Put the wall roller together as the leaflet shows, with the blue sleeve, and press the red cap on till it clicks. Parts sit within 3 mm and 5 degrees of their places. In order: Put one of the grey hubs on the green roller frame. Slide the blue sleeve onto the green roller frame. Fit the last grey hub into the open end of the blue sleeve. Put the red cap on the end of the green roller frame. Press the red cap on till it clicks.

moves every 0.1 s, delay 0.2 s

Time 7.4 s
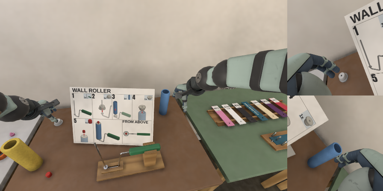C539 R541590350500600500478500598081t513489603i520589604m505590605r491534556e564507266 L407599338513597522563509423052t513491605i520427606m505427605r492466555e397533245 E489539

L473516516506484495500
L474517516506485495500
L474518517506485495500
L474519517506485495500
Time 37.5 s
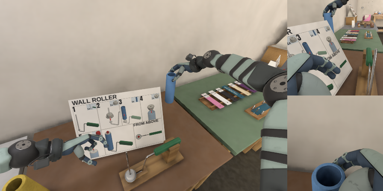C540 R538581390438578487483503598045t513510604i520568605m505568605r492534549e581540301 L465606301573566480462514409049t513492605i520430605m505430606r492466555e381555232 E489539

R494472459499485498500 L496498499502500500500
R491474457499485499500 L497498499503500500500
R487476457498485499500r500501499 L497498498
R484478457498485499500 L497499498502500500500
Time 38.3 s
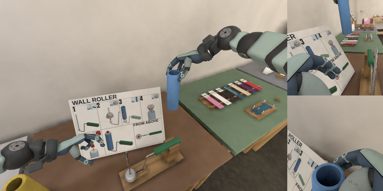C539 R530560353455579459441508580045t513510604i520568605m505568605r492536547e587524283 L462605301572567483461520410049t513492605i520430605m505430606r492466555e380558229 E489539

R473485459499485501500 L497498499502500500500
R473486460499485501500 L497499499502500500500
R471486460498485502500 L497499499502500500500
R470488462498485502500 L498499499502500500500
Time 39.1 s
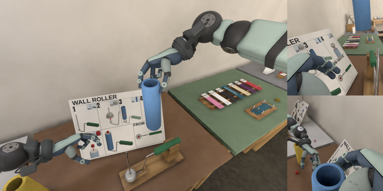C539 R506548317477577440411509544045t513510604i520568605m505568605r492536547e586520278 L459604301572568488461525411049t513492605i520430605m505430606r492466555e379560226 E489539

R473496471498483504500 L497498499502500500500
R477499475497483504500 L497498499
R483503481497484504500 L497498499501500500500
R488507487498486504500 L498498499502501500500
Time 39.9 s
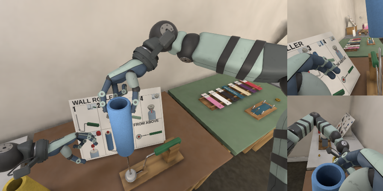C539 R489549298500571430400501501045t513510604i520568605m505568605r492536547e575526292 L456603301573568490460529413049t513492605i520430605m505430606r492466555e379563223 E489539

hold
hold
hold
hold
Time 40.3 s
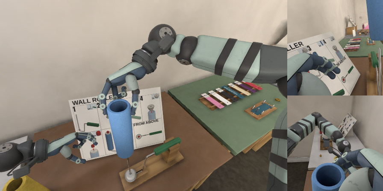C539 R489550298500571430400500500045t513510604i520568605m505568605r492536547e575527293 L456603301573568490460529413049t513492605i520430605m505430606r492466555e379563223 E489539

R502500500
L502499499
hold
R502499499
hold
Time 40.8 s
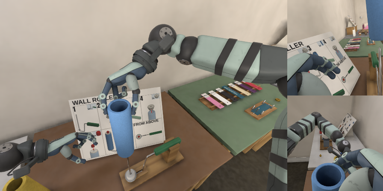C539 R489550298500571430400500500045t513510604i520568605m505568605r492536547e575527293 L456603301573568490461529413049t513492605i520430605m505430606r492466555e379563223 E489539

R501500499
R503507499501499501500
R505518500502499501500
R505529500503500500500
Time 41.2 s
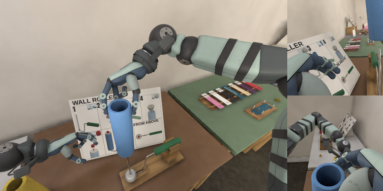C539 R489551298500571430400500500045t513510604i520568605m505568605r492536547e575527293 L456603301573568490460529413049t513492605i520430605m505430606r492466555e379563223 E489539

R503538499
R502543499
R501545499
R501545499
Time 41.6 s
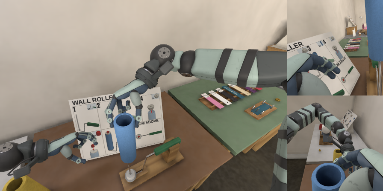C539 R491565299500573432400500499045t513510604i520568605m505568605r492536547e575525292 L456603301573568490460529413049t513492605i520430605m505430606r492466555e379563223 E489539

R501545499
R502543499
R502540499501500500500
R501533499
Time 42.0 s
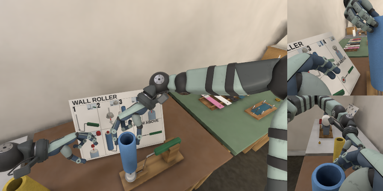C539 R491585299500573431400500499045t513510604i520568605m505568605r492536547e570526294 L456603301573568490460529413049t513492605i520430605m505430606r492466555e379563223 E489539

R501524498
R501513499
hold
hold
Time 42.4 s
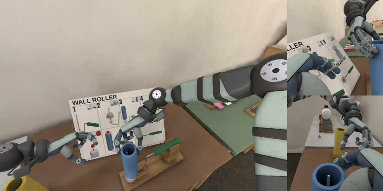C539 R491599299500573432400499499045t513510604i520568605m505568605r492536547e566529298 L456603301573568490461529413049t513492605i520430605m505430606r492466555e379563223 E489539

hold
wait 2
R500500498
R498501497501500500500
R498503497
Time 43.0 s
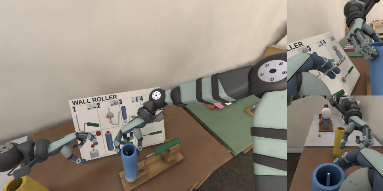C539 R491599299500573432400499499045t513510604i520568605m505568605r492536547e565529298 L456603301573568490461529413049t513492605i520430605m505430606r492466555e379563223 E489539

R500504499
R502505499
R502505499
R501505499
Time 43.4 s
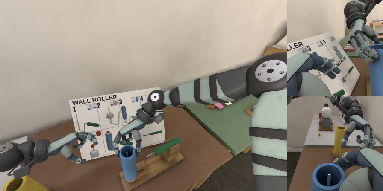C539 R490600298500574433400500499045t513510604i520568605m505568605r492536547e564529299 L456603301573568490461529413049t513492605i520430605m505430606r492466555e379563223 E489539

R501505499
R501505499
R501505499
R501505499
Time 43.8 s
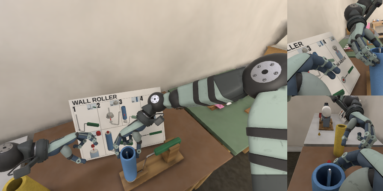C539 R490603298500574433400499499045t513510604i520568605m505568605r492536547e563530299 L456603301573568490460529413049t513492605i520430605m505430606r492466555e379563223 E489539

R501503499
R501501499
hold
hold
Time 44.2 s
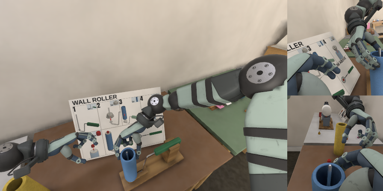C539 R490605298500574433400499499045t513510604i520568605m505568605r492536547e562531300 L456603301573568490460529413049t513492605i520430605m505430606r492466555e379563223 E489539

Rt501510499i499495500m500495499
R502500500t500502500i500499500m500499500
Rt500499500i500501500m500501500
hold
Rt500499500i500501500m500501500
Ri500501500m500501500
Rt500496500i500504500m500504500
Rt499493500i500507500m500507500r500499503
Ri500507500m500507500r500499504
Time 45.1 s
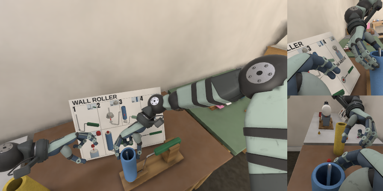C539 R490605299500574433400499499050t514508605i520570605m505570605r492536547e562531300 L456603301573568490460529413049t513492605i520430605m505430606r492466555e379563223 E489539

Rm500505500r500499504
Rr500499505
Rr500499504
hold
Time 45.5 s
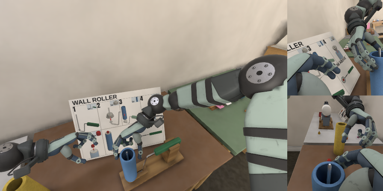C539 R490605299500574433400500499063t513501605i520578605m505577605r492535551e562531300 L456603301573568490460529413049t513492605i520430605m505430606r492466555e379563223 E489539

R501499500r500500502
R501496502
R501490508
R502482515501502500500
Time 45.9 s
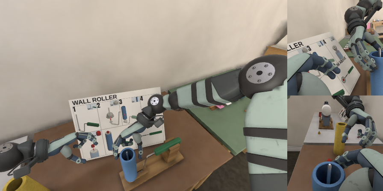C539 R490605299500574433400500499065t513501605i520578605m505578605r492534555e562531300 L456603301573568490461529413049t513492605i520430605m505430606r492466555e379563223 E489539

R505475522505505501500
R508471527510508501500
R513473528513509501500
R516475527514510501500 L501499498
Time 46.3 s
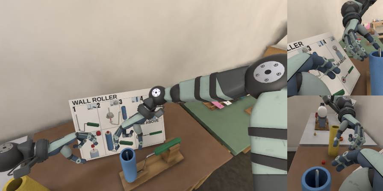C540 R490598305497576435400499503065t513501605i520578605m505578605r492534556e566530298 L456603301573568490461529413049t513492605i520430605m505430606r492466555e379563223 E489539

R519478527514510500500
R521479528515510499500
R524478530515510499500
R526478531514509498500
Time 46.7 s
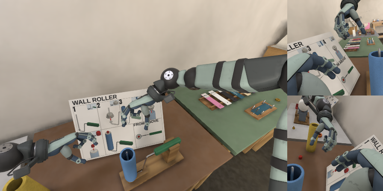C539 R496587319488588453402496517065t513501605i520578605m505578605r492534556e571522290 L456603301573568490460529413049t513492605i520430605m505430606r492466555e379563223 E489539

R526478531512507498500
R523480528509505498500
R518484522506504498500
R512489515504502498500
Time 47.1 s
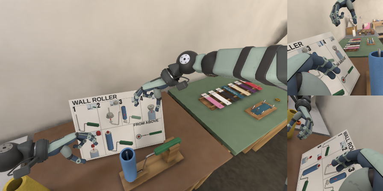C539 R506578334484595475405492529065t513501605i520578605m505578605r492534556e574517282 L456603301573568490460529413049t513492605i520430605m505430606r492466555e379563223 E489539

R506495506
R502499501
hold
hold
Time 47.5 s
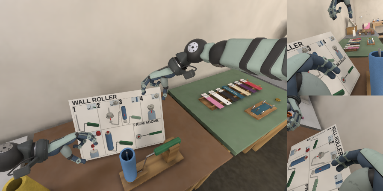C539 R511573341486597481406492532065t513501605i520578605m505578605r492534556e575517282 L456603301573568490460529413049t513492605i520430605m505430606r492466555e379563223 E489539

hold
hold
R500500498
hold
R500499498
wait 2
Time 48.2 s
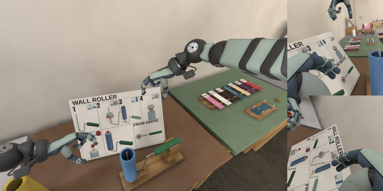C539 R511573341486597481406493532065t513501605i520578605m505578605r492534556e575517282 L456603301573568490460529413049t513492605i520430605m505430606r492466555e379563223 E489539

hold
B501498505
B505492515
B509485528
B513479540
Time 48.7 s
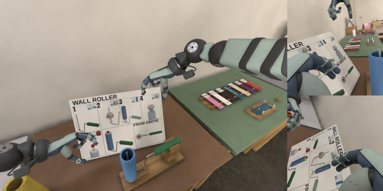C539 R511573341486597481406493532065t513501605i520578605m505578605r492534556e575517282 L456603301573568490461529413049t513492605i520430605m505430606r492466555e379563223 E489539

B517474551
B521469560
B524466567
B525465571
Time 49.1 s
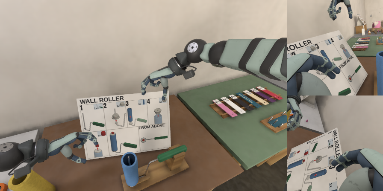C539 R511573342486597481406492532065t513501605i520578605m505578605r492534556e575517282 L456603301573568490460529413049t513492605i520430605m505430606r492466555e379562224 E489539

B525464573
B525463574
B524465570
B523467566
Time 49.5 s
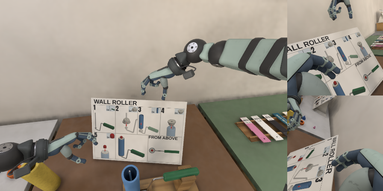C539 R511573341486597481406493532065t513501605i520578605m505578605r492534556e574517282 L456603301573568490461529413049t513492605i520430605m505430606r492466555e378563223 E489539

B520471556
B516476548
B512482536
B508488524
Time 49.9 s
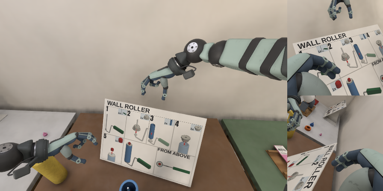C540 R511573341486597481406493532065t513501605i520578605m505578605r492534556e574517281 L456603301572568490461529413049t513492605i520430605m505430606r492466555e378563223 E489539

B503494511
hold
hold
hold
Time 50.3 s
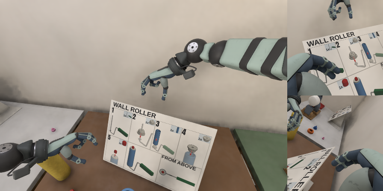C540 R511573341486597481406493532065t513501605i520578605m505578605r492534556e574517281 L456603301572568490460529413049t513492605i520430605m505430606r492466555e378563222 E489539

hold
hold
hold
hold
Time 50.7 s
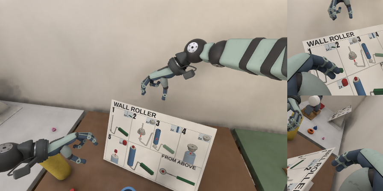C539 R511573341486597481406493532065t513501605i520578605m505578605r492534556e575517282 L456603301573568490461529413049t513492605i520430605m505430606r492466555e379563223 E489539

E501501
E514513
E541536
E570561
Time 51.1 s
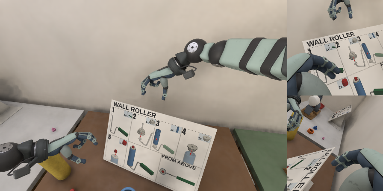C540 R511573341486597481406493532065t513501605i520578605m505578605r492534556e575517282 L456603301573568490460529413049t513492605i520430605m505430606r492466555e379563223 E489539

E586575
E580570
E554547
hold
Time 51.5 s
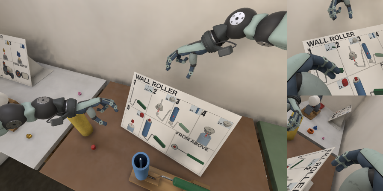C552 R538568339482597485416493554065t513501605i520578605m505578605r492534556e586513265 L475598313568568473441529425049t513492605i520430605m505430606r492466555e381558256 E503551

hold
hold
hold
hold
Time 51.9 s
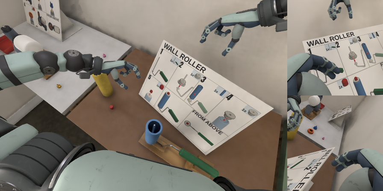C561 R558565333479597489428493569065t513501605i520578605m505578605r492534556e591510252 L491595319562568461428529437049t513492605i520430605m505430606r492466555e388555281 E513561

hold
R507507502501500499500t500501500i500499500m500499500
R514516506t500502500
R521525509502500498500t500507501i499497501m500497500r500500499
R525532511503500497500t500501500i499500500m500499500r499500500
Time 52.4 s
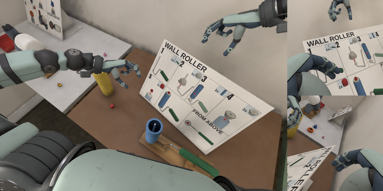C561 R560567334480597489428493569064t513501605i520578605m505578605r492534556e591510253 L492595320562568461428529438049t513492605i520430605m505430606r492466555e388555282 E513561

R526535510504501496500t500505500i500497500m500497500r500500499
R526538509504501495500t500498500i500501500m500499500r500500501
R523539508503500495500t500499500i500501500
R522539508503500495500i500500499m500501500
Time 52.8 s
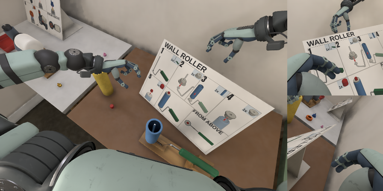C561 R571582339485599494428493569057t513505605i520575606m505575605r491534555e593514259 L491595320562568460428529438049t513492605i520430605m505430606r492466555e388555281 E513561

R522541508503501494500
R520542507502501494500i500499500
R518543506502501495500
R516543506501501496500r500500499
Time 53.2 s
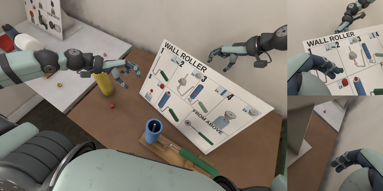C561 R581600344492600498428496569059t513504605i520575605m505575605r492534556e594521267 L491595320562568461428529438049t513492605i520430605m505430606r492466555e388555281 E513561

R512542504501501496500
R508539503501501496500
R504531501
R501522499
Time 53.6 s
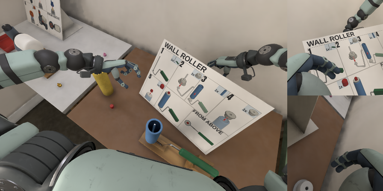C561 R587619347499600500428499570059t513504605i520575606m505576605r492534555e596531275 L491595319562568461428529438049t513492605i520430605m505430606r492466555e388555281 E513561

R500511498
hold
hold
hold
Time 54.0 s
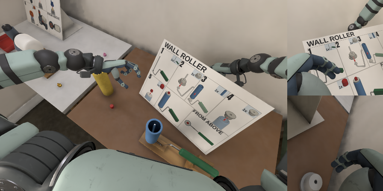C561 R588628347500600500429500570059t513504605i520575606m505576605r492534555e596537278 L491595319562568460428529438049t513492605i520430605m505430606r492466555e388555281 E513561

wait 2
R498508502t500502500i500497500m500497500
R495518504t500503500i500496500m500495500
R495524505i500496500
R496525504500500499500t500503500
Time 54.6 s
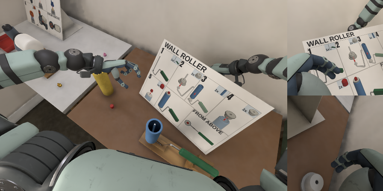C561 R587630348500600500429500570057t513504605i520574606m505574605r492534555e596538279 L491595320562568461428529438049t513492605i520430605m505430606r492466555e388555281 E513561

R498521501t500503500m500498500
R500515499t500499500m500499500
R500508499t500499500
Rt500500499m500501500
